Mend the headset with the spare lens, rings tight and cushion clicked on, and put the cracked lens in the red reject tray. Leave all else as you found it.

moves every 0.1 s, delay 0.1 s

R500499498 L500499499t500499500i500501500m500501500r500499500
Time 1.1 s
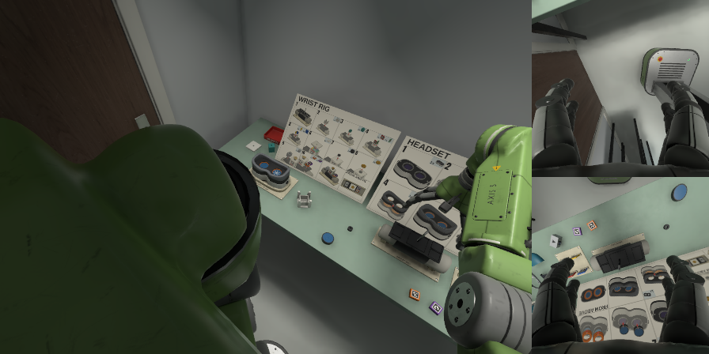C549 R610640329500600500443500582126t518426647i518574647m482574647r482426647e575592262 L461664344500600500557500418126t518574647i518426647m482426647r482574647e482622273 E555549

R501502488500496500500t500506500i500494500m500494500r500506500 L505499511500503499500t500494500i500506500m500506500r500494500
R504505472500490500500t500512500i500489500m500489500r500511500 L514500531500508498500t500488500i500512500m500512500r500488500
R506509458500485500500t500511500i500489500m500489500r500511500 L528500542499513498500t500489500i500512500m500512500r500488500
R508511450500482500500t500509499i500490499m500490499r500510499 L541499543499515497500t500491500i500511500m500511500r500489500
R509512447499481500500t500500501i500495501m500495501r500505501 L553498529500516496500t500494500i500504500m500504500r500496500e504500527
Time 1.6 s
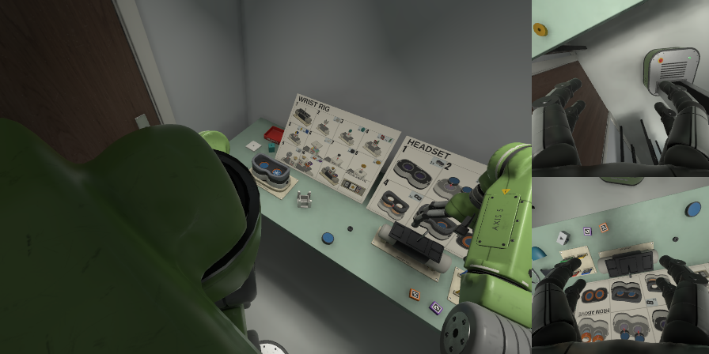C549 R613644314501600501427500569106t518439647i518561647m482561647r482439647e574603250 L472664360503600497542496410105t518561647i518440647m482440647r482560647e480620287 E555549

R509512445499481501500t500513502i500476502m500476502r500524502 L563499509500516496500t500495500i500504500m500504500r500496500
R509512445499481501500t500498500i500499500m500499500r500501500 L569499494500516496500t500501501i500508501m500508501r500492501
R509512445499480500500t500500499 L573500486500516496500t500488502i500528500m500528500r500472500
R509511446499480500500t500500499i500500499m500500499r500500499 L575500479500517496500t500500499i500501500m500501500r500499500
R509512447498480500500t500501499i500505499m500505499r500495499 L576500473499516495500t500492500i500508500m500508500r500492500
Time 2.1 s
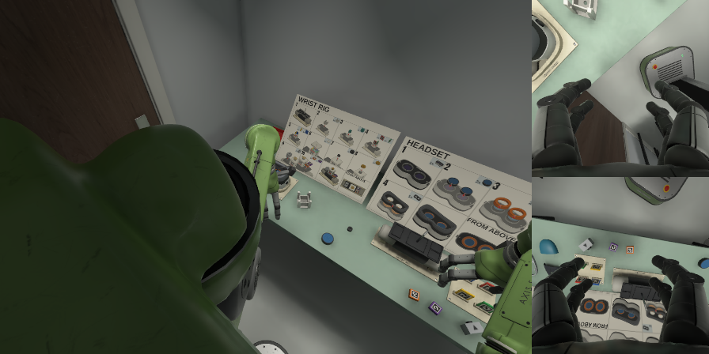C549 R618651286500600502408500538097t518441647i518555647m482555647r482445647e569613230 L510665358507600494513494401077t518551648i518458648m482458648r482542648e485620289 E555549

R509513447498481500500 L577500469499516495500t500505498i500486499m500486499r500514499e513502498
R508512447499481500500 L577500466499516496500e516503501
R508512447499480501500e494503483 L576500463499516495500e518501502
R509512446499480500500 L574500459498516495500e521500503
R509513446499480500500e493506484 L565501453498516495500e519502499
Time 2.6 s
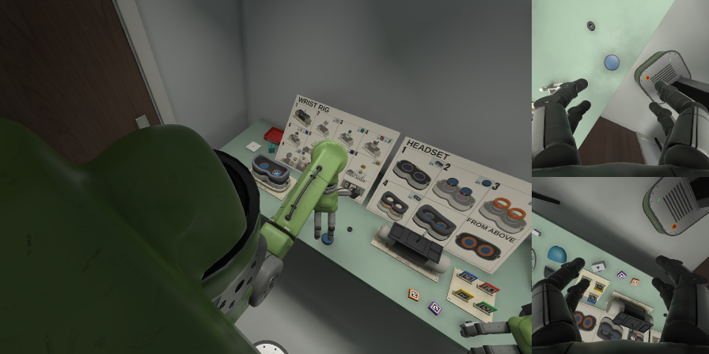C549 R623658258500600501400500502099t518442647i518558647m482558647r482443647e564617213 L551666340511599489483491402095t518556646i518445647m482445647r482555647e495620290 E555549

R508512446499480500500 L555500446499517495500e514503493
R507510451500483500500 L545500443499517495500e510503490
R505509459500486500500 L537500443498516495500e509503490
R503506474499490500500 L530500445498516496500e507503490
R501502490 L525500448498516496500
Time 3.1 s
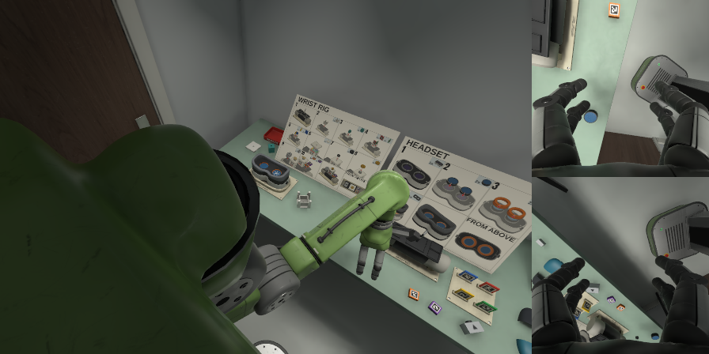C549 R626663235499600501404500473099t518442647i518558647m482558647r482442647e559619203 L575666311513598484453492412096t518556646i518444647m482444647r482556647e501621285 E555549

Re499495499 L520501452498516496500
L515501454497516496500
L512500456497517496500
L509500459498517496500
L514500464498516496500
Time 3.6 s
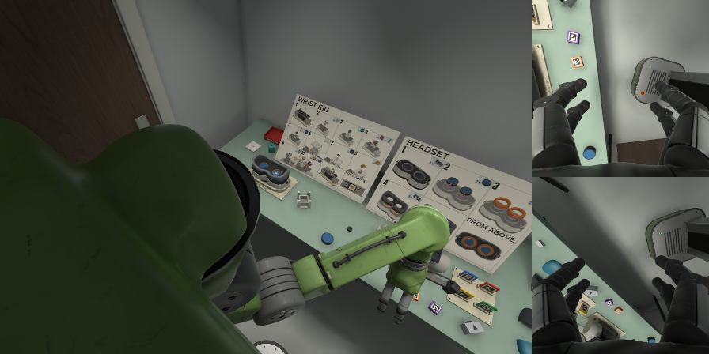C549 R627663235500600500404500472099t518442647i518558647m482558647r482442647e559618203 L583666289513597477430493429096t518556646i518444647m482444647r482556647e502622281 E555549

R499500499 L525500469498516496500
L536500474498516496500
L542501476498516496500e539497500
Re499496500 L545500477499516496500e544494499
L546499477499515496500
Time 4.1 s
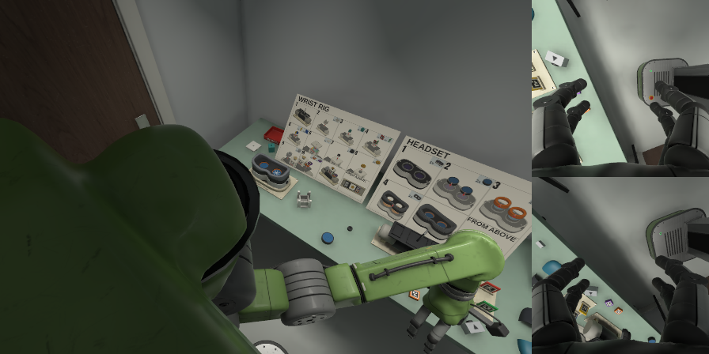C549 R627662235500600500404500473099t518442647i518558647m482558647r482442647e558617203 L603666271510595471410496456096t518556646i518444647m482444647r482556647e521619280 E555549

L541498479499514496500
L533500482499512496500
L521499489499507497500
hold
hold
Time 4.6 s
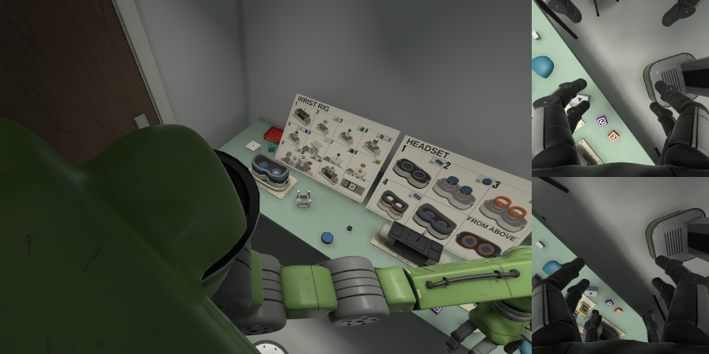C549 R626662235500600500404500473099t518442647i518558647m482558647r482442647e558617203 L618666264508594467404499473096t518556646i518444647m482444647r482556647e535614279 E555549

L498499501
hold
hold
hold
B501505504
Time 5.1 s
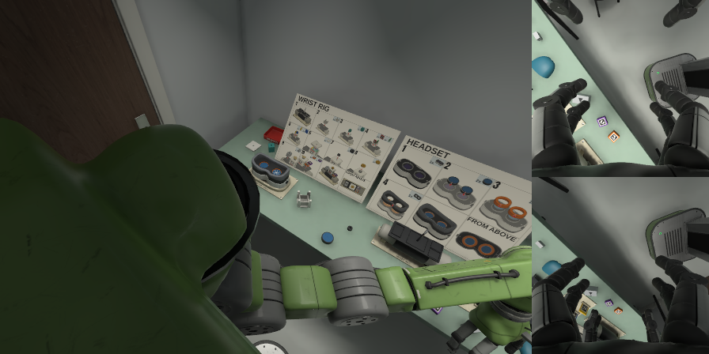C549 R626662235500600500404500473099t518442647i518558647m482558647r482442647e558617203 L618666264509594467404500472096t518556646i518444647m482444647r482556647e536614278 E555549

B503513510
B505521517
B507529523
B509537529
B511545535
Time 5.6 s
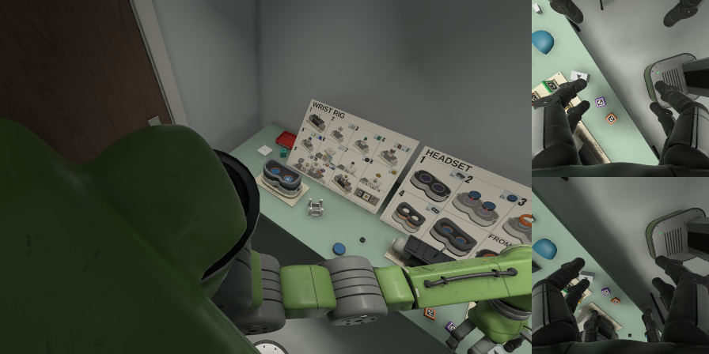C549 R626662236499600500404500473099t518442647i518558647m482558647r482442647e558617205 L618666265509594468404500472096t518556646i518444647m482444647r482556647e535614280 E555549

B511551540
B512556544
B513560547
B514564550
L498499501 B514566552
